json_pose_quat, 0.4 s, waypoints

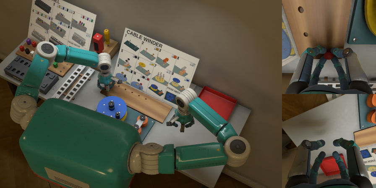R 332 -319 186, 0 -1 -100, 95 30 -1, 30, tips 0 -22 123, 22 0 123, 0 22 123, -22 0 123. L 497 144 24, -1 1 -100, -79 -61 0, 19, tips 0 15 124, 17 0 123, 0 -17 124, -16 0 124. Base. Camera -544 -460 1675, 53 21 -82, 37 -93 1
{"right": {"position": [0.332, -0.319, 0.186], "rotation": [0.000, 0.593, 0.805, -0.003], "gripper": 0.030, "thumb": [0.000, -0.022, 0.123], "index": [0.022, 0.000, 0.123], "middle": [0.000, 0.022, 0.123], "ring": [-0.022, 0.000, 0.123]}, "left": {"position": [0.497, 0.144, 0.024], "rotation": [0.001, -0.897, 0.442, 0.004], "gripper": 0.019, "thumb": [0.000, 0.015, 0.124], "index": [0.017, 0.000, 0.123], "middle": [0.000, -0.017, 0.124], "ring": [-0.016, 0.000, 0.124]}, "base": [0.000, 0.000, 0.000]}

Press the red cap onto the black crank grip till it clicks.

{"left": {"position": [0.498, 0.144, 0.036], "gripper": 0.002, "thumb": [0.000, 0.003, 0.117], "index": [0.003, 0.000, 0.115], "middle": [0.000, -0.001, 0.115], "ring": [-0.001, 0.000, 0.115]}}
